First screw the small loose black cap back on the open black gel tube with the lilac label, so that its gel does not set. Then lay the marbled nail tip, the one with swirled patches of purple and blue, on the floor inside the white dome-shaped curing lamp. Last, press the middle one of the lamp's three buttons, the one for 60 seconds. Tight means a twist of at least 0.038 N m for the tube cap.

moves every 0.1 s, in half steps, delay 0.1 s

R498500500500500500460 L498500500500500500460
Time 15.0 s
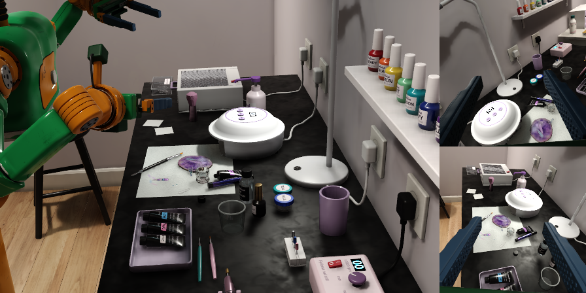C524 R463588495526530592597495475080e406598442 L453572603579515440438517423080e373600623

R498502501499498498460 L498500500523504483460
R499506504495496495460 L498500500556512454466
R502512507490492489475 L498500500579516437500
R503518511485486484500 L498500500586516432500
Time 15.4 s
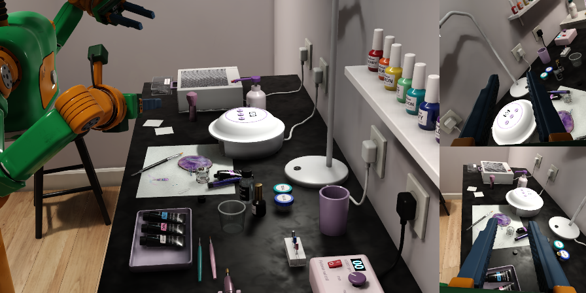C524 R463589496524532592597490478032e407597442 L453572603579514440444558440035e376602623

R503524513482484481500 L498498500589516431500
R503526515482482479500 L500498500589518431500
R503526515482482479500 L498500500589518431500
R505524514480482479500 L498500500588518433500
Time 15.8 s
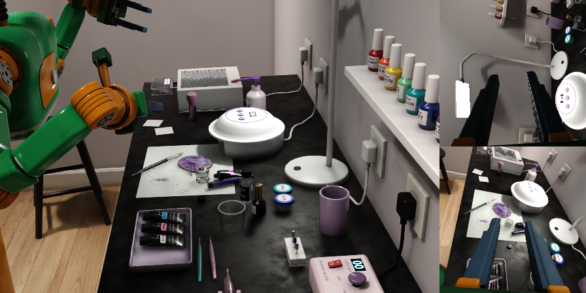C524 R464595500517541590596474493032e411596442 L453572603579515440482598500035e383606622

R503524513480482479500 L498500500586518432500
R503524515480482479500 L498500500587518430500
R504526515480482479500 L498500500589516431500
R505526514480482479500 L498498500589516431500
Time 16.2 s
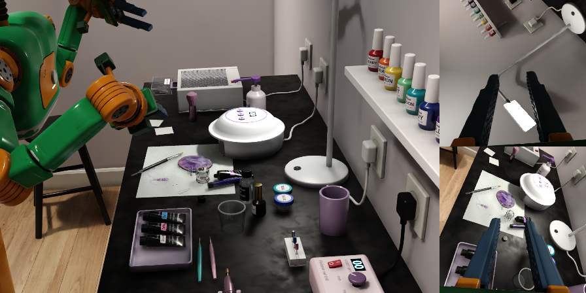C524 R465599503513550586592461509032e414596443 L453572603579514440525581553035e387608621

R505524512480482479500 L498498500589516431500
R505524514480482479500 L496500499587518430500
R505524514482482479500 L498500500586518432500
R505524514482484479500 L498500500586516432500e511500498
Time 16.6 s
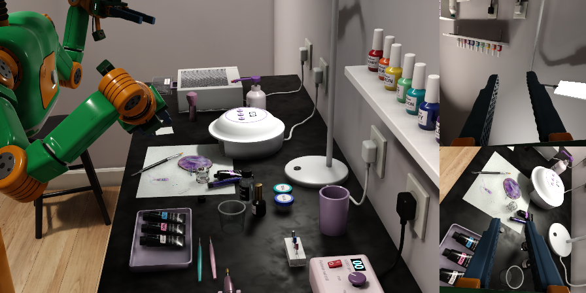C524 R467605506509560579580449530032e420596446 L453572603579514440560502580035e394609619

R505526514480484479500 L499500498589516431500e500500500
R503524513481482477500 L497500497589516431500e498500501
R505524512480482479500 L496500499589518431500e502500500
R507524512482482479500 L498500500587518430500e500498500
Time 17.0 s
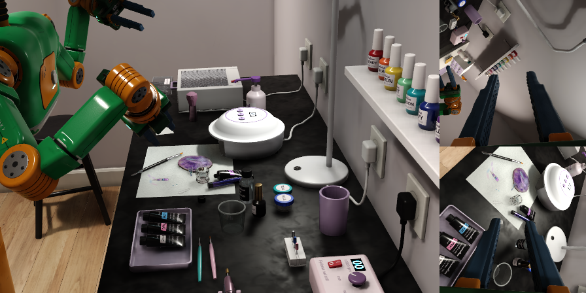C524 R468610509510568572568442545032e422597448 L453572603579515440554436555035e394609619

R507524512482482479500 L503506495570514449500e494500501
R505524514480482479500 L510520484543510477500
R505524512480482479500 L519534474530508497500
R507524512482482479500 L527546463530508503500
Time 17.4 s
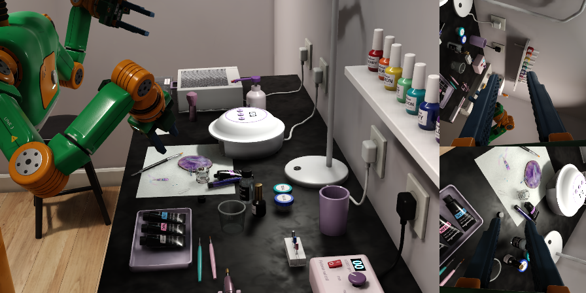C524 R470616513512577563549441563032e426597451 L456576600577521440535407512035e394609619

R507524512482482479500 L531554458534508506500
R507524512481482477500 L531556458535508507500
R507522512481482477500 L530556460537508507500
R507522512480482479500 L532556460538510505500
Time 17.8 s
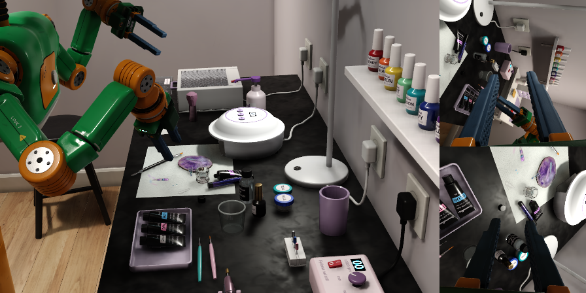C524 R472621515518583554530444577032e429598454 L463588592572540443540409485035e395609620

R507522512482482479500 L532554460536510505500
R509524513482482479500 L532554460536508505500
R507522512482482479500 L532554460536508505500
R507522512480482479500 L532554460536508505500
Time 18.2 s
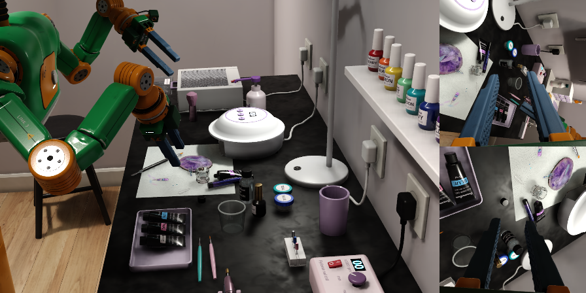C524 R474626518524586545511452587032e431599457 L471600584566558452541419459035e400604623

R507522514480482479500 L530552462536508505500
R509522514480482479500 L532552462536510505500
R509522513482482479500 L532552462536510505500
R509520513482482479500 L534552463536508505500
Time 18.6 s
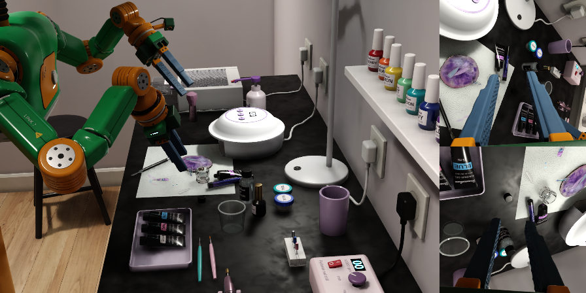C524 R476631522532587536492464593032e433600460 L479612576560572465541435436035e411600623

R507520512482480479500 L534550463536508505500
R507520512480480479500 L532550462536508505500
R507522514480482479500 L532550462536508505500
R509520514482482479500 L534550463536508505500
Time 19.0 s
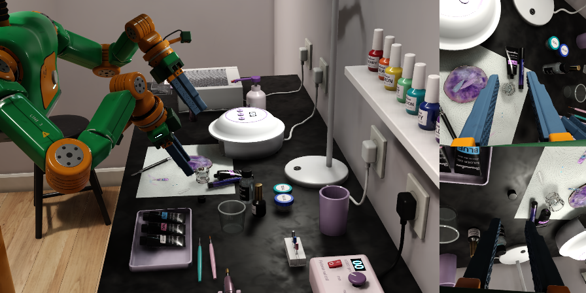C524 R478636525542586529474480594032e434602463 L486623569554582482539456419035e425601612

R509520514482482479500 L534550463536508505500
R509520514482482479500 L534550463536510505500
R505516512485486484500 L533548465534510504500
R502510507490490489500 L533548465534508502500
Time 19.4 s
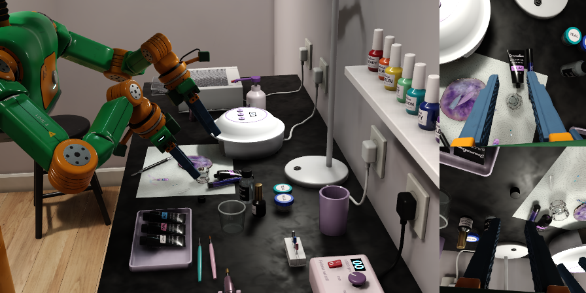C524 R481640528550583525461497592032e434603466 L494634561549587501534481408035e435600598

R501506504496494493500 L530542468533508502500
L523532475524506502500
L514518485514504501500
hold
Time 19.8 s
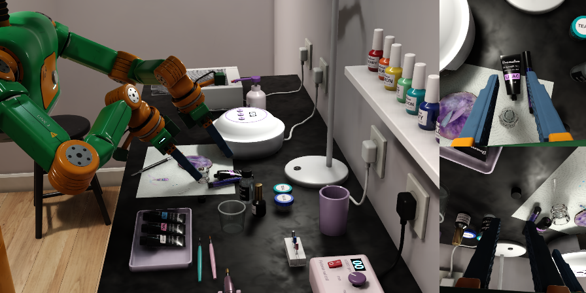C524 R481641528552582524458500591032e434604466 L500642556547587515530500405035e439598586

L500500500500500498500
hold
hold
hold
hold
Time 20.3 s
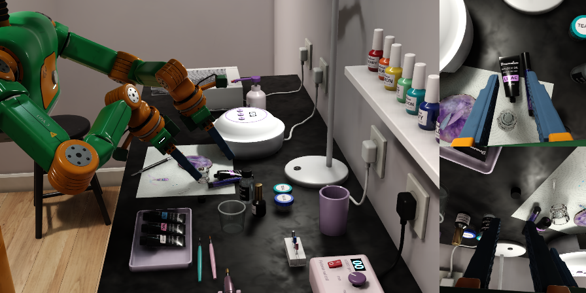C524 R481641528552582524458500591032e434604466 L500642556548586515530500405035e439598586

R496498499 L496498501
hold
hold
hold
R500510502 L500506502
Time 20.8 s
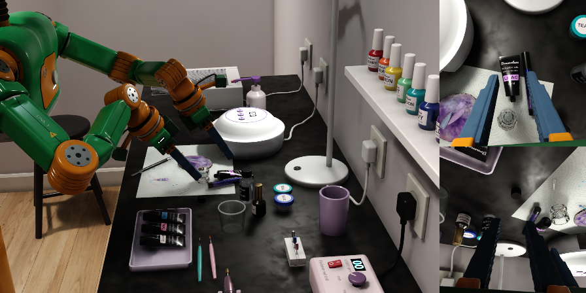C524 R481641528552582524458500591032e434604466 L500642556548586515530500405035e439598586

R501522504 L499514504
R503538505 L501524506
R503550505 L502534507
R505552505 L504540509
